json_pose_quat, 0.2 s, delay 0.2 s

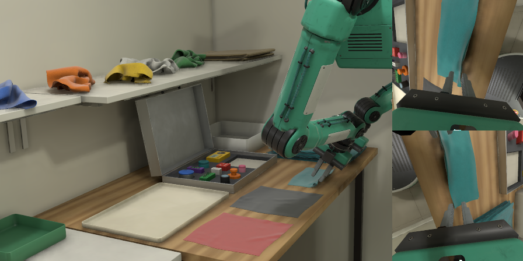R 250 -346 47, 49 6 -87, 87 -4 49, 20. L 260 -182 36, 50 -9 -86, -86 2 -50, 20. Base. Camera -279 1518 585, 50 -84 -21, -87 -50 -4
{"right": {"position": [0.250, -0.346, 0.047], "rotation": [0.156, 0.691, 0.675, 0.205], "gripper": 0.020}, "left": {"position": [0.260, -0.182, 0.036], "rotation": [0.157, -0.668, 0.696, -0.212], "gripper": 0.020}, "base": [0.000, 0.000, 0.000]}

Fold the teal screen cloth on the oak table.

{"right": {"position": [0.251, -0.336, 0.062], "rotation": [0.140, 0.757, 0.611, 0.187]}, "left": {"position": [0.251, -0.172, 0.056], "rotation": [0.152, -0.669, 0.697, -0.207]}}
